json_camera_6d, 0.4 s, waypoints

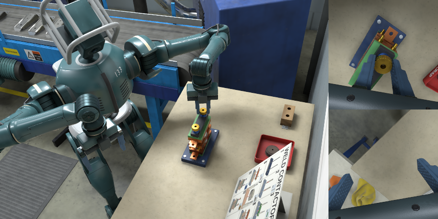R -181 145 1036, 11 71 69, 80 -48 37, 110. L 150 3 1286, 11 71 69, 99 -4 -11, 27. Base. Camera 1076, -11 -71 -69
{"right": {"position": [-0.181, 0.145, 1.036], "rotation": [-0.595, -0.509, 0.622, 0.796, -0.480, 0.369], "gripper": 0.110}, "left": {"position": [0.150, 0.003, 1.286], "rotation": [0.051, -0.701, 0.712, 0.992, -0.044, -0.115], "gripper": 0.027}, "base": [0.000, 0.000, 0.000]}

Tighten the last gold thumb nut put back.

{"right": {"position": [-0.180, 0.145, 1.036], "rotation": [-0.595, -0.509, 0.622, 0.796, -0.480, 0.369], "gripper": 0.110}, "left": {"position": [0.150, 0.003, 1.286], "rotation": [0.046, -0.701, 0.712, 0.993, -0.048, -0.112], "gripper": 0.037}, "base": [0.000, 0.000, 0.000]}
